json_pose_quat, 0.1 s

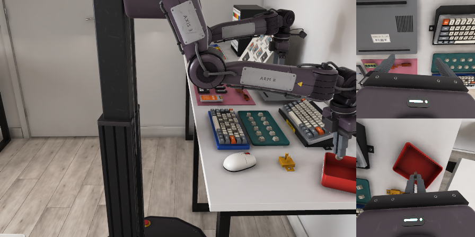R 567 -197 909, 13 5 -99, 34 -94 0, 6. L 488 372 986, 0 0 -100, 0 -100 0, 110. Base. Camera 180 -1068 1386, -7 91 -41, 100 8 0
{"right": {"position": [0.567, -0.197, 0.909], "rotation": [0.013, -0.983, -0.172, -0.068], "gripper": 0.006}, "left": {"position": [0.488, 0.372, 0.986], "rotation": [0.001, 1.000, 0.000, -0.001], "gripper": 0.110}, "base": [0.000, 0.000, 0.000]}

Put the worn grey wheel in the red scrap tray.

{"right": {"position": [0.579, -0.203, 0.905], "rotation": [0.013, -0.983, -0.171, -0.071]}}
